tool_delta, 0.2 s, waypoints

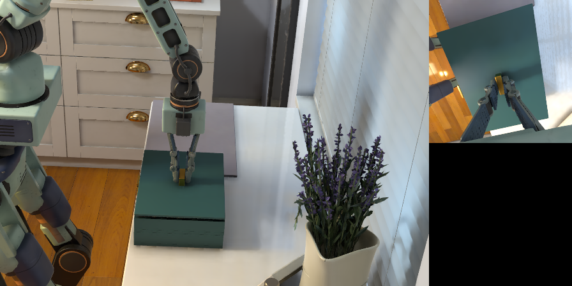R -28 903 1391, 0 100 0, 100 0 0, 13. Base. Camera 1015, 3 51 86, 100 -5 0

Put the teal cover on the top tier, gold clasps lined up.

R500500503500500500494
